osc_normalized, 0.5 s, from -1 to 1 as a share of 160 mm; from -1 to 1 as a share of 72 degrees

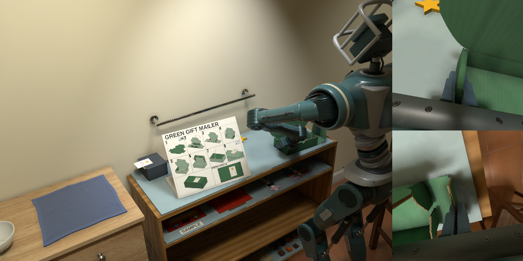R 413 -182 816, -1 1 -100, -7 -100 -1, 2. L 446 80 792, 72 -4 -69, -6 -100 0, 9. Base. Camera -778 1234 1765, 79 -42 -46, -50 -86 -7

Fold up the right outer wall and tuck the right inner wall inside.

[0.014, 0.225, 0.239, -0.102, 0.006, 0.001, 1.00, 0.000, 0.000, 0.000, 0.000, 0.000, 0.000, 1.00, 0.000, 0.000, 0.000]
